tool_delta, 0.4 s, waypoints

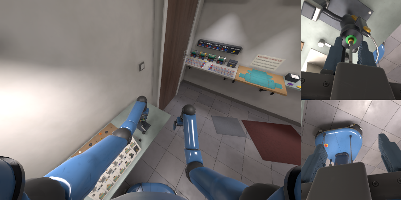R 235 729 391, 0 100 0, 100 0 -2, 94. L -63 790 531, 0 100 0, 97 0 -26, 31. Base. Camera 962, 0 73 69, 100 0 0

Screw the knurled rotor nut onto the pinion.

R500500500 L496492439500500499500
